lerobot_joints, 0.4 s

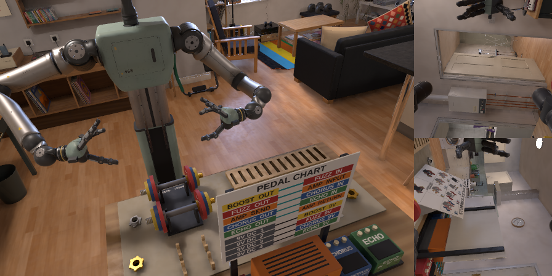R joints 37 81 -75 113 9 51 59, 441 -185 370, 18 98 4, -1 -4 100, 126, tips 0 -76 145, 23 100 131, 0 74 146, -23 103 129. L joints -6 42 11 109 -69 40 29, 439 186 371, 19 -98 4, 2 -4 -100, 100, tips 0 60 145, 23 -102 129, 0 -58 146, -23 -102 129. Torso joints 922. Base. Camera 1347 -3 980, -79 17 -59, 27 96 -8
{"right_j1.pos": 36.8, "right_j2.pos": 81.2, "right_j3.pos": -74.6, "right_j4.pos": 113.2, "right_j5.pos": 9.3, "right_j6.pos": 50.9, "right_j7.pos": 58.9, "right_grip.pos": 100, "right_thumb_x.pos": 0.0, "right_thumb_y.pos": -75.5, "right_thumb_z.pos": 145.2, "right_index_x.pos": 23.0, "right_index_y.pos": 100.4, "right_index_z.pos": 131.2, "right_middle_x.pos": 0.0, "right_middle_y.pos": 73.9, "right_middle_z.pos": 146.3, "right_ring_x.pos": -23.0, "right_ring_y.pos": 102.6, "right_ring_z.pos": 129.2, "left_j1.pos": -5.8, "left_j2.pos": 42.0, "left_j3.pos": 11.0, "left_j4.pos": 108.9, "left_j5.pos": -68.9, "left_j6.pos": 40.4, "left_j7.pos": 28.6, "left_grip.pos": 79, "left_thumb_x.pos": 0.0, "left_thumb_y.pos": 59.6, "left_thumb_z.pos": 145.2, "left_index_x.pos": 23.0, "left_index_y.pos": -102.2, "left_index_z.pos": 129.4, "left_middle_x.pos": 0.0, "left_middle_y.pos": -58.2, "left_middle_z.pos": 146.4, "left_ring_x.pos": -23.0, "left_ring_y.pos": -102.3, "left_ring_z.pos": 129.2, "t1.pos": 922.2, "forward.pos": 0.0, "left.pos": 0.0, "turn_left.pos": 0.0}

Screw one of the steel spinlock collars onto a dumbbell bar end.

{"right_j1.pos": 36.6, "right_j2.pos": 81.7, "right_j3.pos": -74.7, "right_j4.pos": 113.9, "right_j5.pos": 9.7, "right_j6.pos": 50.7, "right_j7.pos": 58.7, "right_grip.pos": 100, "right_thumb_x.pos": 0.0, "right_thumb_y.pos": -75.4, "right_thumb_z.pos": 145.3, "right_index_x.pos": 23.0, "right_index_y.pos": 103.6, "right_index_z.pos": 128.0, "right_middle_x.pos": 0.0, "right_middle_y.pos": 74.3, "right_middle_z.pos": 146.2, "right_ring_x.pos": -23.0, "right_ring_y.pos": 101.9, "right_ring_z.pos": 129.4, "left_j1.pos": -6.4, "left_j2.pos": 41.9, "left_j3.pos": 11.6, "left_j4.pos": 109.6, "left_j5.pos": -68.9, "left_j6.pos": 40.4, "left_j7.pos": 28.7, "left_grip.pos": 79, "left_thumb_x.pos": 0.0, "left_thumb_y.pos": 59.6, "left_thumb_z.pos": 145.2, "left_index_x.pos": 23.0, "left_index_y.pos": -101.7, "left_index_z.pos": 129.3, "left_middle_x.pos": 0.0, "left_middle_y.pos": -57.9, "left_middle_z.pos": 146.4, "left_ring_x.pos": -23.0, "left_ring_y.pos": -102.3, "left_ring_z.pos": 129.2, "t1.pos": 922.2, "forward.pos": 24.0, "left.pos": -1.2, "turn_left.pos": 2.5}
